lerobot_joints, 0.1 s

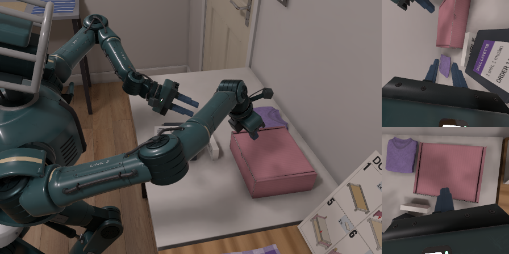R joints 108 12 -104 63 -86 65 34, 653 -31 161, 47 14 -87, 32 -95 1, 0. L joints 113 57 -119 134 20 -53 2, 506 149 151, 88 -28 -39, -37 12 -92, 31. Torso joints 251. Base. Camera 263 -795 830, 19 77 -61, 97 -22 3
{"right_j1.pos": 108.3, "right_j2.pos": 11.9, "right_j3.pos": -104.1, "right_j4.pos": 62.8, "right_j5.pos": -85.9, "right_j6.pos": 64.9, "right_j7.pos": 33.8, "right_grip.pos": 0, "left_j1.pos": 113.2, "left_j2.pos": 57.1, "left_j3.pos": -118.8, "left_j4.pos": 134.2, "left_j5.pos": 20.3, "left_j6.pos": -53.2, "left_j7.pos": 2.2, "left_grip.pos": 28, "t1.pos": 251.1, "forward.pos": 0.0, "left.pos": 0.0, "turn_left.pos": 0.0}

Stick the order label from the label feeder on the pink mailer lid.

{"right_j1.pos": 108.3, "right_j2.pos": 11.9, "right_j3.pos": -104.1, "right_j4.pos": 62.7, "right_j5.pos": -85.9, "right_j6.pos": 64.9, "right_j7.pos": 33.8, "right_grip.pos": 0, "left_j1.pos": 113.1, "left_j2.pos": 57.0, "left_j3.pos": -118.8, "left_j4.pos": 134.2, "left_j5.pos": 20.3, "left_j6.pos": -53.2, "left_j7.pos": 2.2, "left_grip.pos": 28, "t1.pos": 251.2, "forward.pos": -57.8, "left.pos": 0.0, "turn_left.pos": 0.0}
